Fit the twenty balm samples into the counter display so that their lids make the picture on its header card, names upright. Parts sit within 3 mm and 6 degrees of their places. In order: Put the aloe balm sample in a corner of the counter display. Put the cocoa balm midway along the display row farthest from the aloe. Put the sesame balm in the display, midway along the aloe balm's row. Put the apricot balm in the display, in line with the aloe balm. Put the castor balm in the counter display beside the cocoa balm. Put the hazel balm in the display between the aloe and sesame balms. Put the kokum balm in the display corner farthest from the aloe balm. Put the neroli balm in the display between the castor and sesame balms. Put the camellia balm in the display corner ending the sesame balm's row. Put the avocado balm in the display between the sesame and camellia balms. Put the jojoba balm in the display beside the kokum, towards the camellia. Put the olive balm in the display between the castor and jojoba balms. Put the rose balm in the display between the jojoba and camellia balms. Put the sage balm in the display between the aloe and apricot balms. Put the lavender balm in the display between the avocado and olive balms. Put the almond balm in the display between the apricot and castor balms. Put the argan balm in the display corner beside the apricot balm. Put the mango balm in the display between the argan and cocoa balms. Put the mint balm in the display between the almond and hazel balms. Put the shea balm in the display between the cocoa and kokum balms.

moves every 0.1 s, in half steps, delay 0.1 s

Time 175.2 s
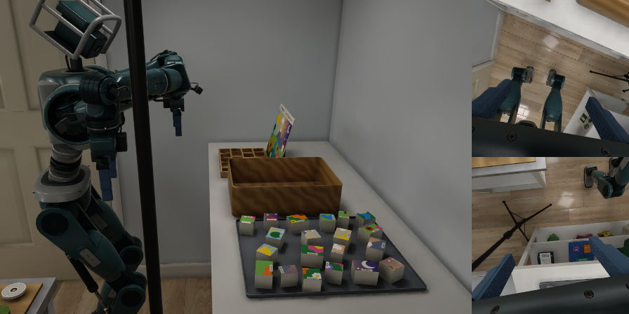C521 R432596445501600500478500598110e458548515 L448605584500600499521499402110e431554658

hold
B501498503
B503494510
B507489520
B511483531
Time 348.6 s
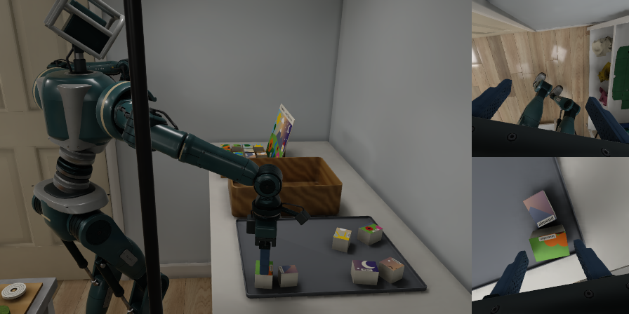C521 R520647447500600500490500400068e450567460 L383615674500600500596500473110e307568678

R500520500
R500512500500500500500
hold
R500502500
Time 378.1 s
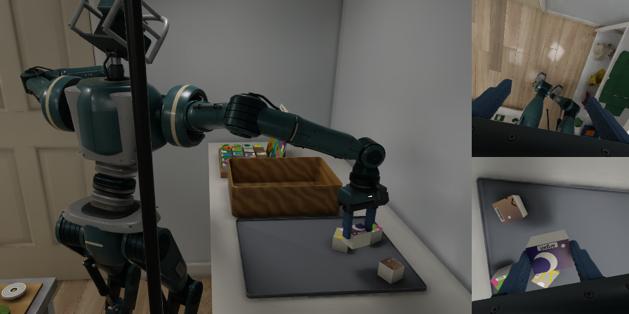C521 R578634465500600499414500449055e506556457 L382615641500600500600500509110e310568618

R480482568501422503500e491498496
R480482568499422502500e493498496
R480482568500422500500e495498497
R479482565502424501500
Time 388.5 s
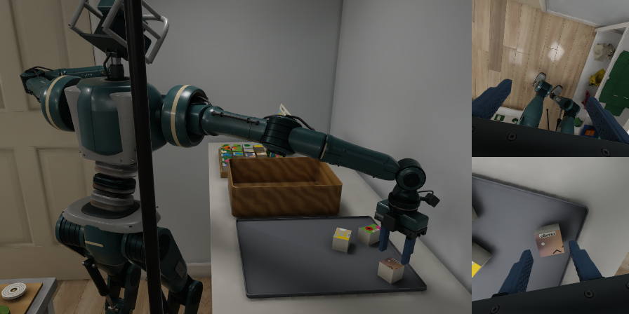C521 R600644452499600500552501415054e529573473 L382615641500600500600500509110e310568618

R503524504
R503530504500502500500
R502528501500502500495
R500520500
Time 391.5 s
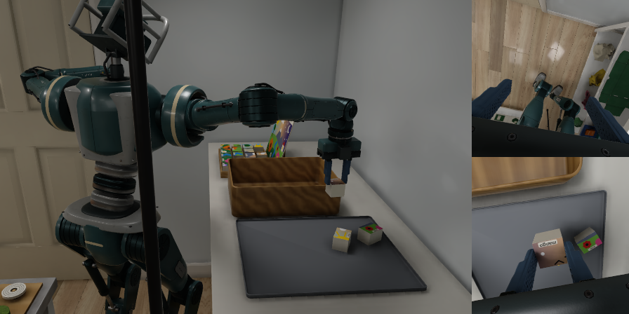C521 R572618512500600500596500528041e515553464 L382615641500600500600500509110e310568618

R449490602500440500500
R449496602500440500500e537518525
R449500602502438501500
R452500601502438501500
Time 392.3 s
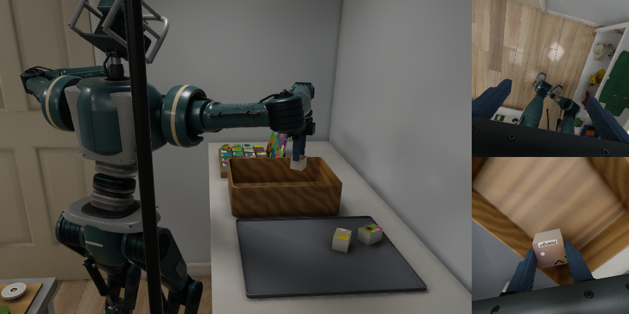C521 R552617553500600499542500591041e531561478 L382615641500600500600500509110e310568618

R458500604500438500500
R459500605500442500500
R461500606500458500500
R463500607500474500500
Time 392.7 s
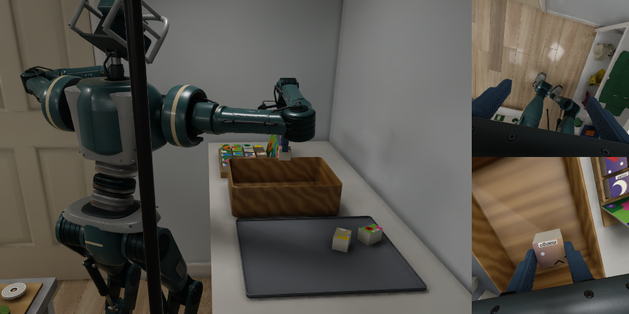C521 R543617575500600500500500600041e543572497 L382615641500600500600500509110e310568618

R465502607e516550622
R466502610e504540618
R470504610e494532615
R474516607502500501500e487516607
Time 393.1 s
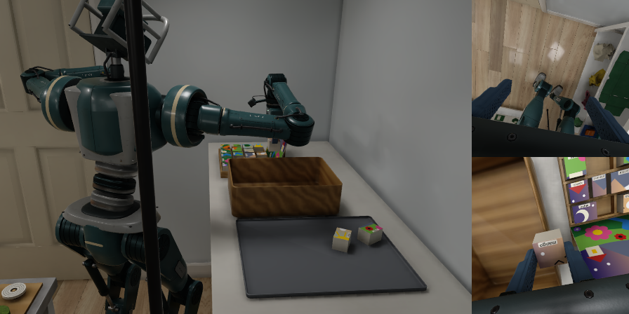C521 R536617598500600500493501600041e547584523 L382615641500600500600500509110e310568618

R479536601e482514590
R483554594e478518581
R486564587
R490562580
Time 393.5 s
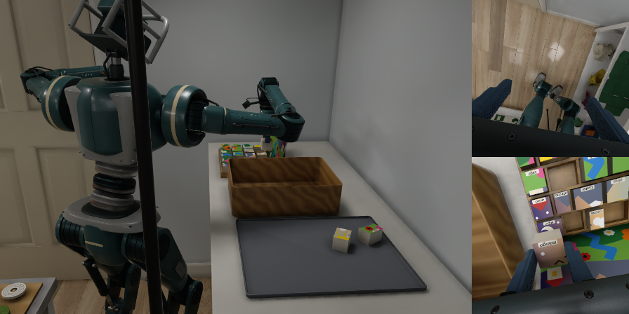C521 R531625618500600499493501600041e543588544 L382616641500600500600500509110e310568618

R493552564
R496538545
R498520521
hold
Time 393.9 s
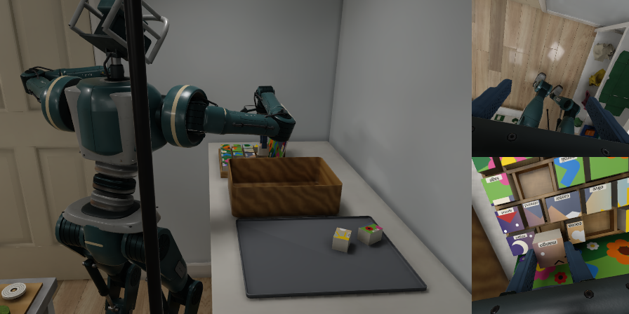C521 R529635631500600500493500600041e537592556 L382615641500600500600500509110e310568618

hold
hold
R502512501
R501524503
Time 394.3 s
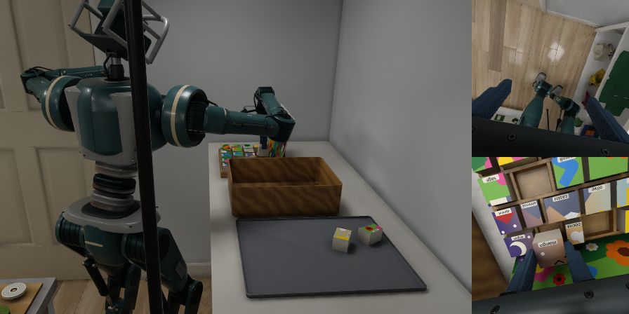C521 R529635631500600500493500600041e537592557 L382615641500600500600500509110e310568618

R501534503
R500534500
R500530500
R500524500
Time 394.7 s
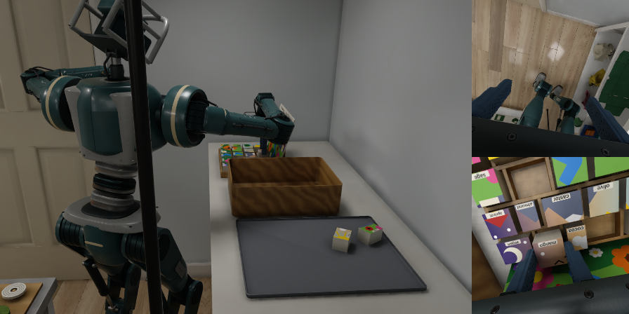C521 R530643631500600500493500600041e537595556 L382615641500600500600500509110e310568618

R500518500
R500512500
R500510500
R500510500
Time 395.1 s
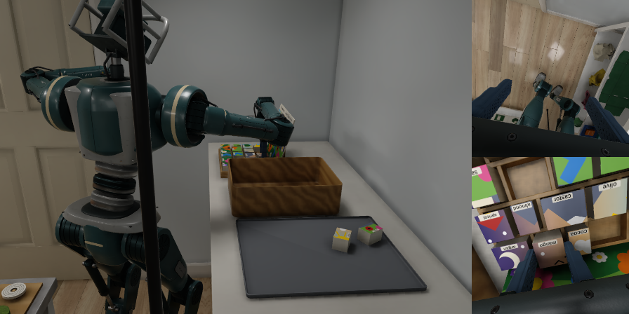C521 R530646631500600500493500600041e536596556 L382615641500600500600500509110e310568618

hold
hold
hold
R500500500500500500509
hold
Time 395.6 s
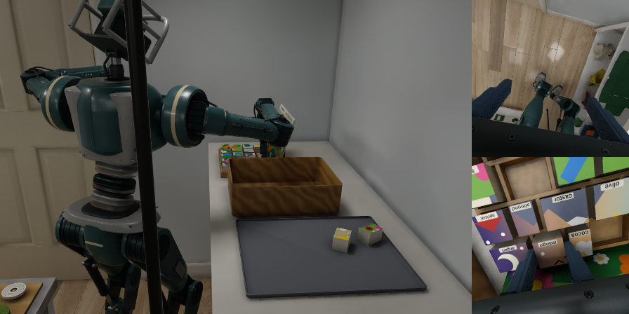C521 R530647631500600500493500600041e536596556 L382615641500600500600500509110e310568618

hold
hold
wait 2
R499472497
R499444488500502500500
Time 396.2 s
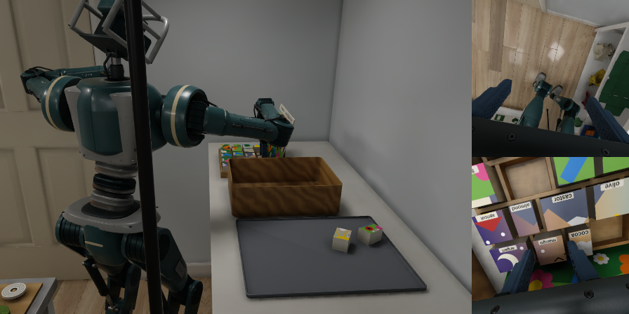C521 R530646631500600500493500600050e537596556 L382615641500600500600500509110e310568618

R500428460500510500500
R501430427500516500518
R504438406500520500500
R509448397500522500500
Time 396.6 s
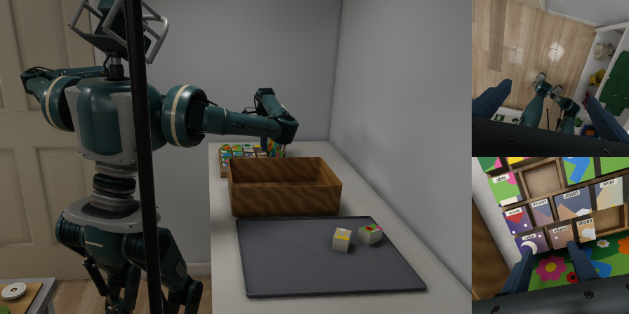C521 R530634623500600500499500600053e540592549 L382616641500600500600500509110e310568618

R516464392499522502500
R525480387497522501500
R534492387497522501500
R538498387499522502500
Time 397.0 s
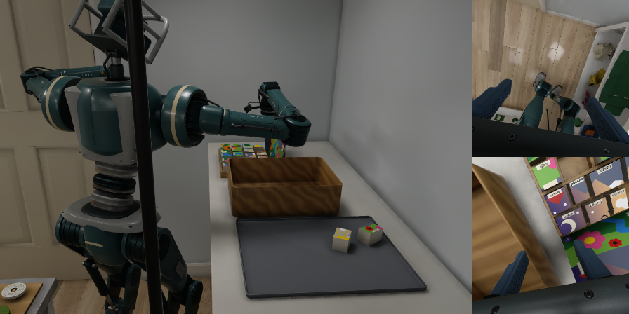C521 R533625601500600501515499599068e546586528 L382616641500600500600500509110e310568618

R545500391500522500500
R551500393498522499500
R556500396497522501500
R559500400499520502500
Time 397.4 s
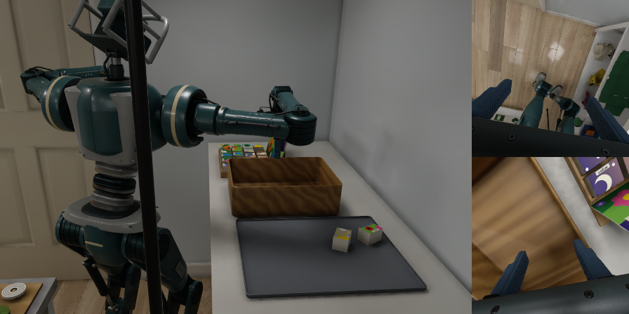C521 R544625575500600500532500595068e543573497 L382615641500600500600500509110e310568618

R564500402500520500500
R566500403500522500500
R569500405500522500500e459462439
R571500406498522499500e464476451
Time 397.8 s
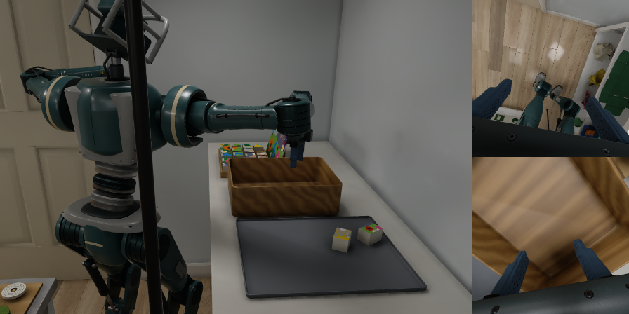C521 R555625557500600501545500589068e536564484 L382615641500600500600500509110e310568618

R572500408498522499500
R572500408500520500500
R573500407500520500500
R573502407498522499500
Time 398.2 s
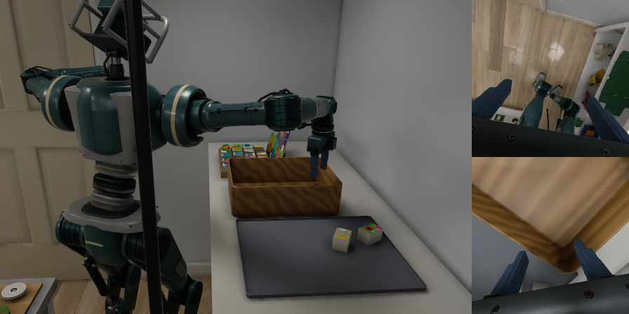C521 R571625537500600501558500581068e529559475 L382615641500600500600500509110e310568618

R569510409498522499500
R567522410500522500500
R563540413500522500500
R559554417498520499500e511524505
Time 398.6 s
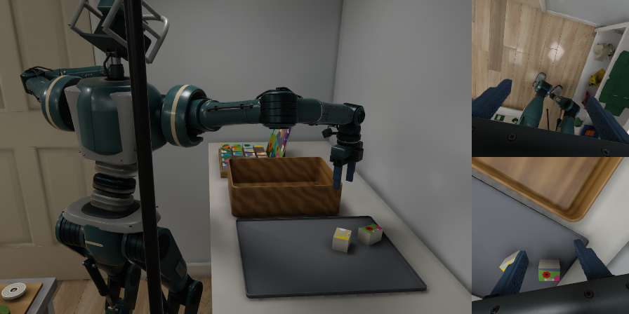C521 R587629516500600501572500569068e527558473 L382616641500600500600500509110e310568618

R552560421498520499500
R545556426500520500500
R535544439501516498500
R526532457499510497500
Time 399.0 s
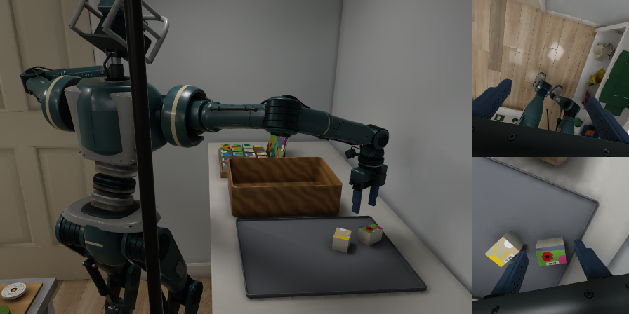C521 R597639501499600500581500559068e530563475 L382615641500600500600500509110e310568618

R513516478
R504506493
hold
hold
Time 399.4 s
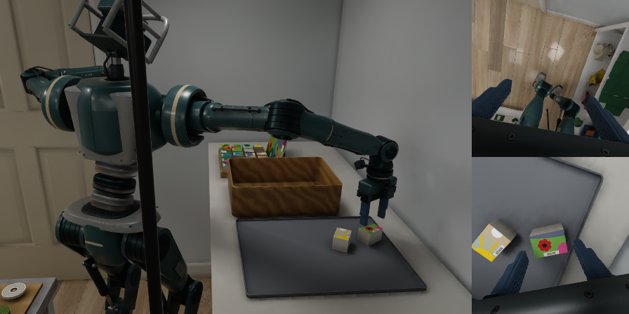C521 R600644495500600500583500556068e531564477 L382615641500600500600500509110e310568618

R500512500500502500500
R497524501500504500500
R497530501
R497526501500502500495
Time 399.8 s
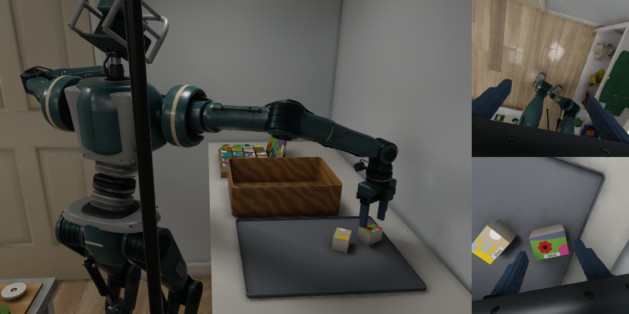C521 R600647495500600500584500554068e532565477 L382615641500600500600500509110e310568618

R500520500
R500512500
R500506500
hold
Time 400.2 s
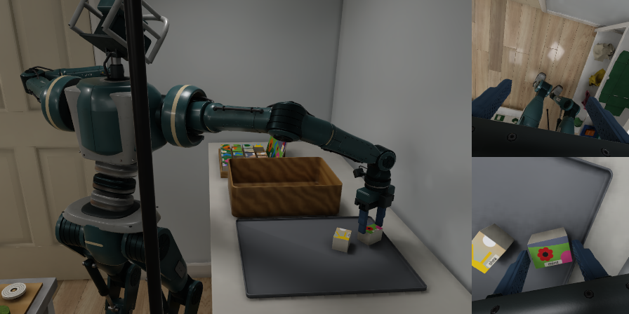C521 R600650495500600500584500554063e532566478 L382615641500600500600500509110e310568618

hold
R500500500500500500490
hold
hold
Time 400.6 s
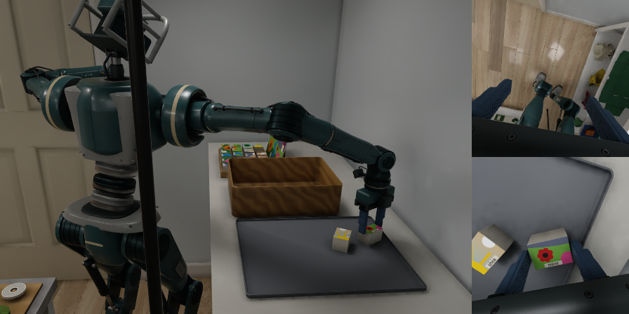C521 R600651495500600500584500554055e532566478 L382615641500600500600500509110e310568618

hold
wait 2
R500474500
R499446502
R493420510500508500500
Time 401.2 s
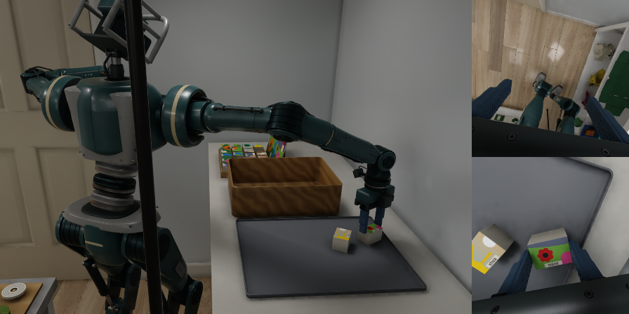C521 R600647495500600500584500554055e531564477 L382615641500600500600500509110e310568618

R483408525500516500500
R465416548500526500500e477470480
R452430565500534500500
R447438576500538500500
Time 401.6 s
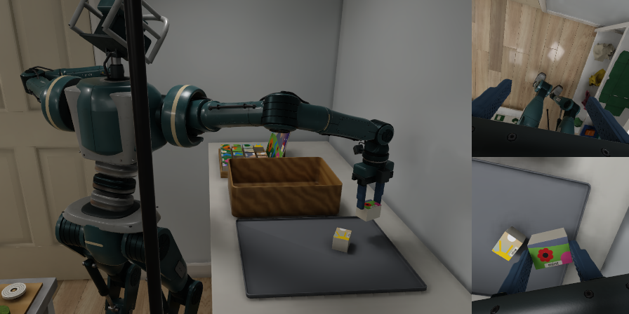C521 R596631500500600500590500544055e527559474 L382615641500600500600500509110e310568618

R446442578502538501500
R442452581502538501500
R439466583502538501500
R437482587502538501500e506494510
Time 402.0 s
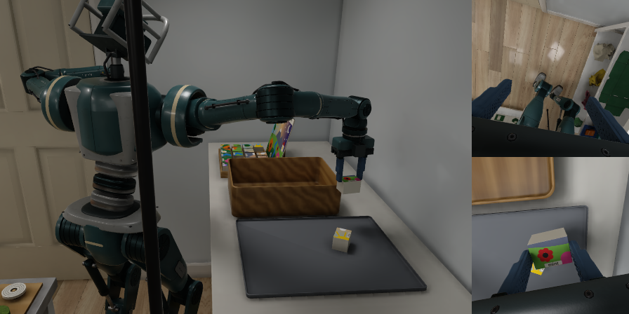C521 R583618519501600500599499515055e524552472 L382615641500600500600500509110e310568618

R435494591502538501500e513504513
R434500592502538501500e521506521
R434500592500540500500
R435500591500540500500
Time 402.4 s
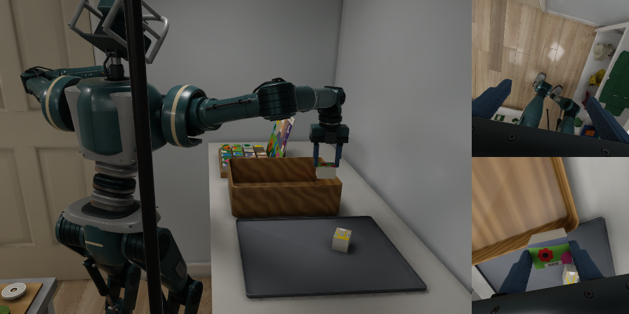C521 R571617535500600500600500491055e526552475 L382615641500600500600500509110e310568618

R435502591502538501500
R434502592502538501500
R434500592502540501500
R435500591502540501500
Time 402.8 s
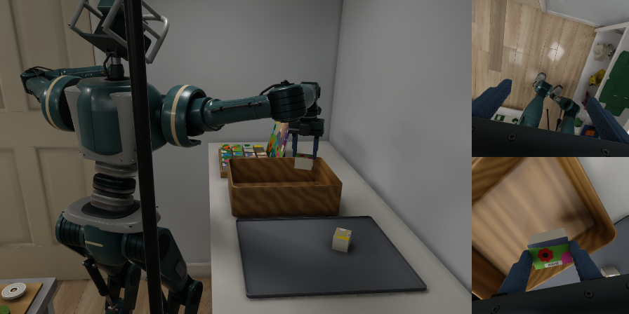C521 R557617555501600500593499464055e534556483 L382615641500600500600500509110e310568618

R435500591502540501500
R435502591502538501500
R435500591500538500500
R435500591500540500500e521604624
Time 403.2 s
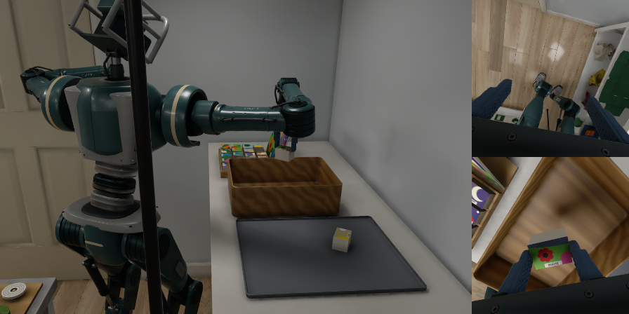C521 R543617574500600500580500440055e543572499 L382615641500600500600500509110e310568618

R434500592502540501500e508568624
R432500592502538501500e500532612
R432502592502538501500e494508611
R435510591500538500500e491494600
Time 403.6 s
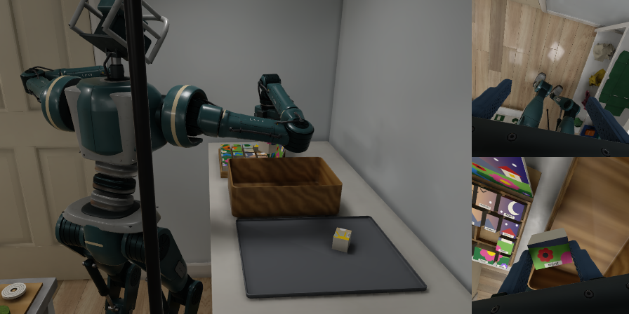C521 R529617593500600500560500420055e546588524 L382615641500600500600500509110e310568618

R436520589500538500500e486490591
R440538582502538501500e482486581
R445554575502538501500e479504570
R450562569502538501500e472522566
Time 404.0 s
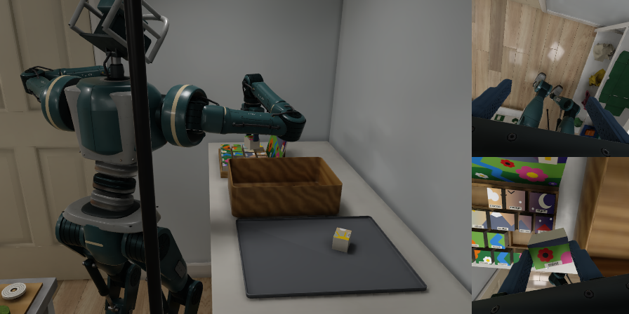C521 R515621611500600500536499407055e543586544 L382616641500600500600500509110e310568618

R455560565502534501500e470526561
R464550551502528501500e472526547
R473534536502520501500e479518534
R486516520
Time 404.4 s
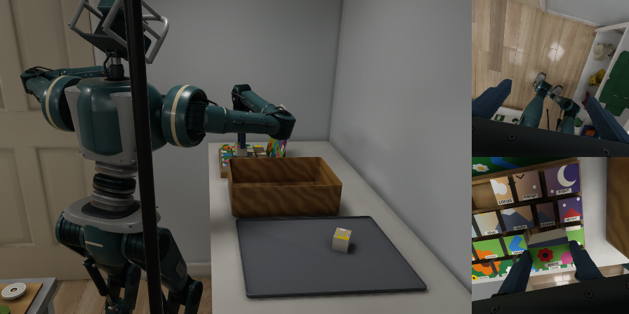C521 R506633625500600500512500401055e537591557 L382616641500600500600500509110e310568618

R495506506
R500500500500500500500
hold
R501502498
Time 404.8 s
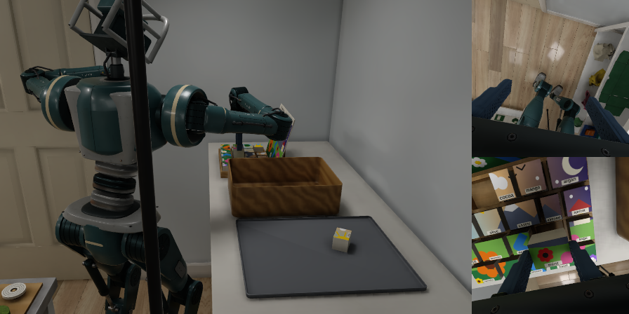C521 R504635627500600500507500400055e536592559 L382615641500600500600500509110e310568618

R503512499
R507524499500502500500
R507532499
R503534499
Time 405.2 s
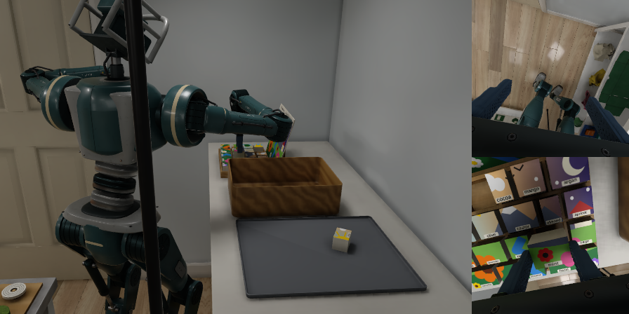C521 R505638627500600500506500400055e536593559 L382615641500600500600500509110e310568618

R500530500
R500522500
R500516500
R500514500
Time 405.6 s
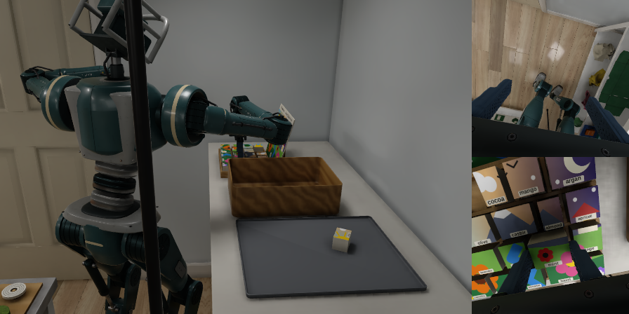C521 R505644627500600500506500400055e535595558 L382615641500600500600500509110e310568618

R500512500
R500510500
hold
hold
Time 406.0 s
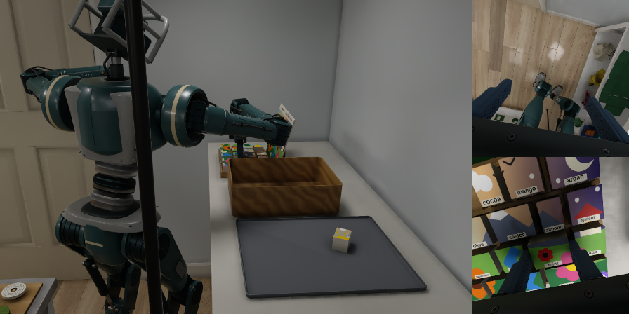C521 R505647627500600500506500400055e535597558 L382615641500600500600500509110e310568618

hold
R500500500500500500509
hold
hold
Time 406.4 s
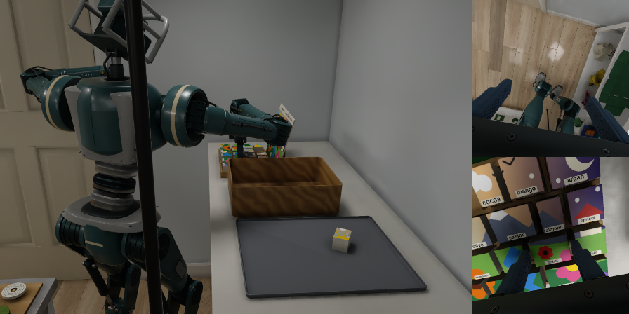C521 R505647627500600500506500400063e535597558 L382615641500600500600500509110e310568618

hold
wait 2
R501474498
R504448491
R515432470500504500500
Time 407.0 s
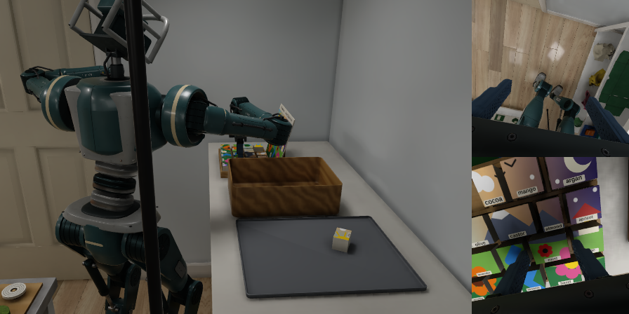C521 R505643627500600500506500400064e535596558 L382616641500600500600500509110e310568618

R528432443500508500504
R539438426500508500500
R543448417500508500500
R547462409500510500500
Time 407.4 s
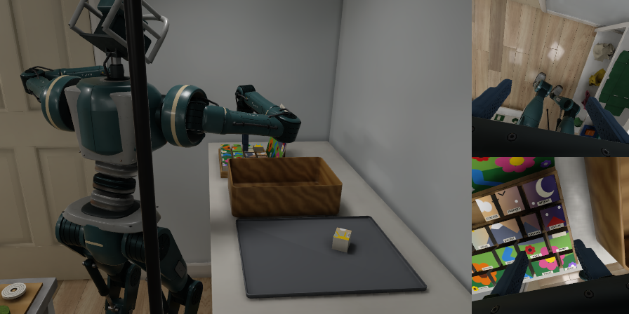C521 R512630614500600501502501400068e541590549 L382615641500600500600500509110e310568618

R549476406499510502500
R551488402497510501500
R551496402498508499500
R549500401498508499500
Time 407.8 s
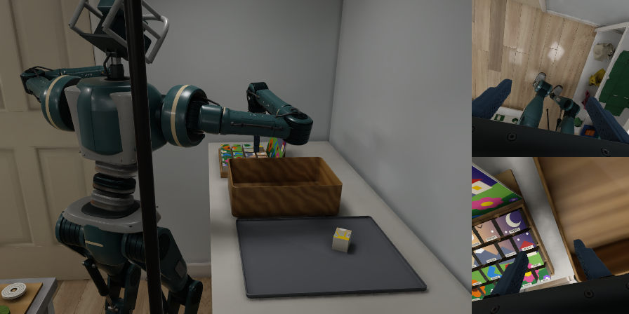C521 R523625592500600500494500400068e547583521 L382615641500600500600500509110e310568618

R549500401499508502500
R551500402499510502500
R551500402500510500500
R551500402498510499500
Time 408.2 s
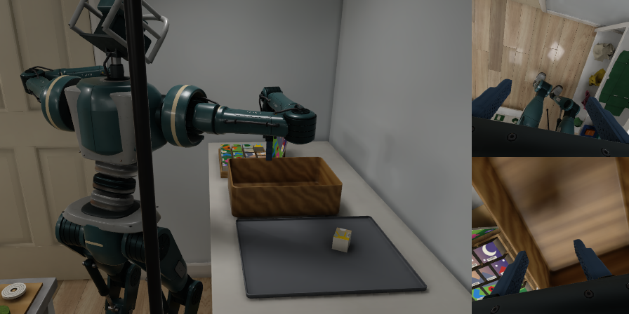C521 R533625574500600501488501401068e544575502 L382615641500600500600500509110e310568618

R551500400498508499500e449454399
R551500402500508500500
R551500402500510500500
R551500402498510499500
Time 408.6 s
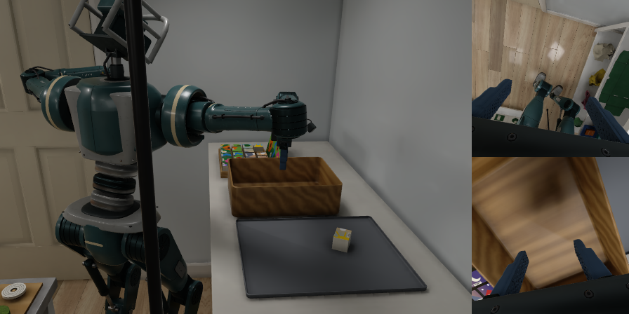C521 R543625553500600501482501402068e534565480 L382615641500600500600500509110e310568618

R551500402498510499500
R551500402500510500500e442478447
R551500402500508500500e448488456
R551502402498508499500e455494464
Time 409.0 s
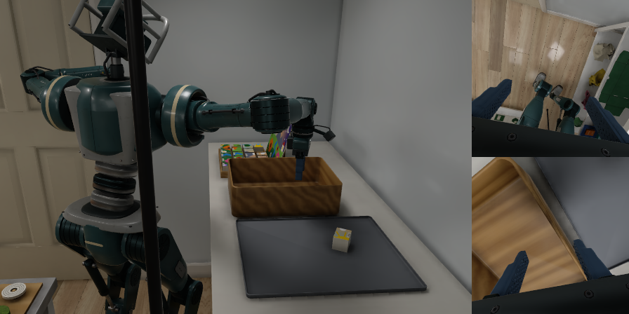C521 R554625532500600501474501403068e521558467 L382616641500600500600500509110e310568618

R551508402498510499500
R547524405500510500500
R545538409500508500500
R545546413498508499500
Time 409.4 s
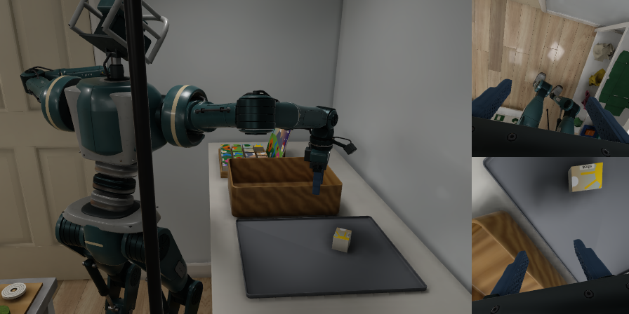C521 R565630510500600501468501405068e512557460 L382615641500600500600500509110e310568618

R544548415498510499500e498516495
R543548418498510499500e499524493
R540546424500508500500
R533536438500506500500
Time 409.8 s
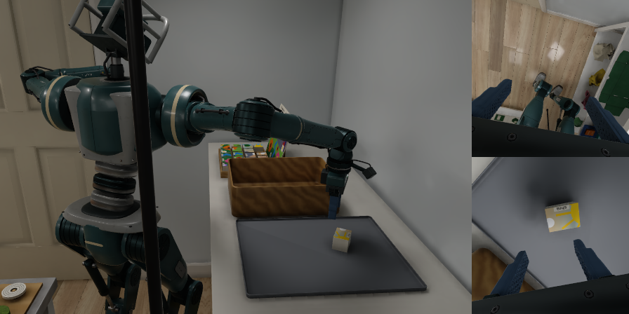C521 R574639494500600500462500408068e511560459 L382615641500600500600500509110e310568618

R521524457498504499500
R511512478
hold
hold
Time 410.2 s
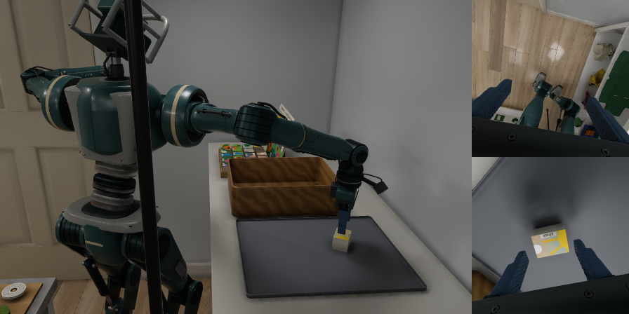C521 R578644486500600500460500408068e512563459 L382615641500600500600500509110e310568618

hold
hold
R500512500500502500500
R500526500
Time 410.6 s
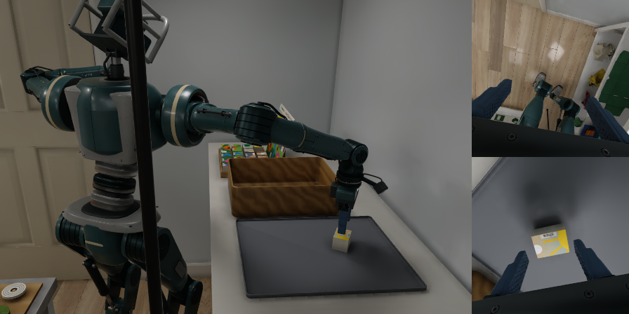C521 R578644486500600500460500408068e512563459 L382615641500600500600500509110e310568618

R500532500500502500500
R500528500500502500495
R498520499
R500512500
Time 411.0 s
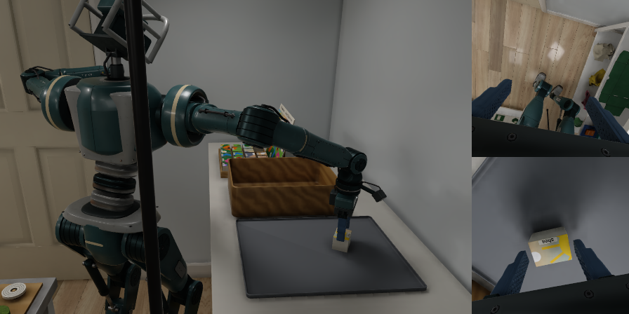C521 R578650486500600500458500409063e514564460 L382615641500600500600500509110e310568618

hold
hold
R500500500500500500490
hold
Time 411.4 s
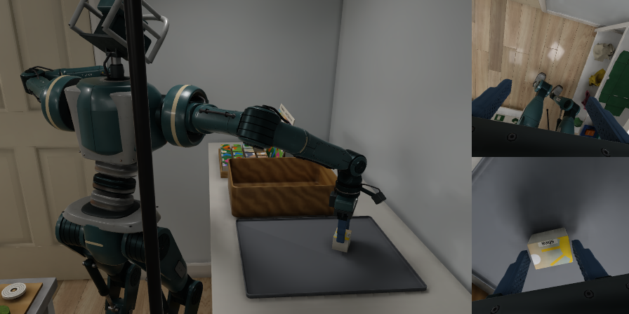C521 R578651486500600500458500409058e514565460 L382615641500600500600500509110e310568618

hold
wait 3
R500474500
R499444502500498500500e486486493
R496420513500482500500e480482490
